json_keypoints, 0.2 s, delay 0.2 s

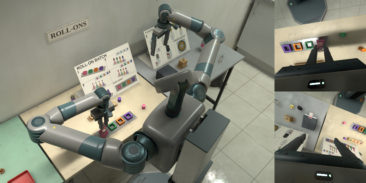R 453 -485 1117, 0 -1 -100, 0 100 -1, 128. L 424 60 877, 0 0 -100, 17 99 0, 25. Base. Camera -239 694 2137, 40 -56 -72, -78 -63 6
{"right": {"points": [453.2, -483.8, 1237.3, 453.5, -558.5, 1117.8, 453.4, -410.5, 1116.8]}, "left": {"points": [424.3, 60.0, 997.4, 427.6, 81.8, 877.4, 420.1, 37.8, 877.5]}, "base": [0.0, 0.0, 0.000]}

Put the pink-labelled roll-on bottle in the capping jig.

{"right": {"points": [453.6, -483.6, 1237.2, 453.8, -558.4, 1117.7, 453.6, -410.4, 1116.7]}, "left": {"points": [424.2, 61.8, 987.4, 425.5, 71.6, 867.4, 422.1, 51.5, 867.4]}, "base": [0.0, -0.1, -0.001]}
